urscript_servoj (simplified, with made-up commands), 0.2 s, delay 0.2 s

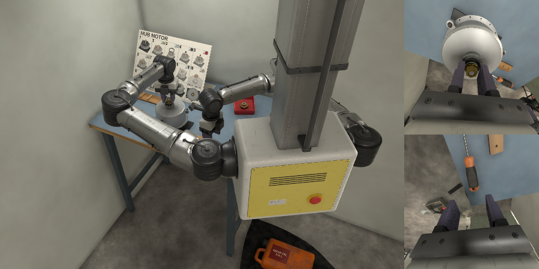R joints 91 -12 -93 95 91 -87 -126, 333 195 949, 0 0 -100, 80 -60 0, 52. L joints 100 54 -103 90 96 -85 -160, 566 361 969, 0 0 -100, -26 -97 0, 27. Torso joints 274. Base. Camera -666 279 1922, 72 -3 -69, -9 -100 -4
right: servoj([1.5903, -0.2116, -1.6163, 1.6623, 1.5844, -1.5196, -2.1947])
right: rq_move(114)
left: servoj([1.7441, 0.9429, -1.7998, 1.5652, 1.6717, -1.4858, -2.7997])
left: rq_move(182)
set_torso([0.274])
set_base([0.000, 0.000, 0.0000])

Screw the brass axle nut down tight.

left: servoj([1.7516, 0.9420, -1.8124, 1.5640, 1.6799, -1.4804, -1.9621])
set_base([0.000, 0.000, -0.0001])
